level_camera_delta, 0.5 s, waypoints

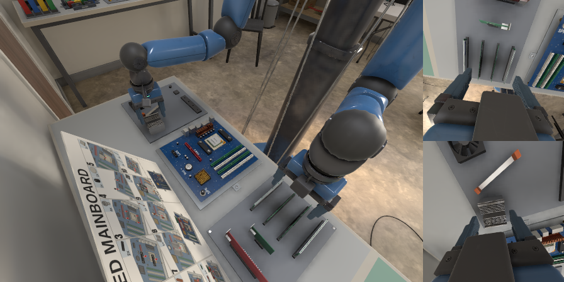R -203 496 504, 0 100 0, 87 0 49, 70. L 211 429 179, 0 100 0, -62 0 78, 94. Base. Camera 556, 2 78 62, 100 -3 0

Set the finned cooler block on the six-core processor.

R499529501 L500500500 B500500500
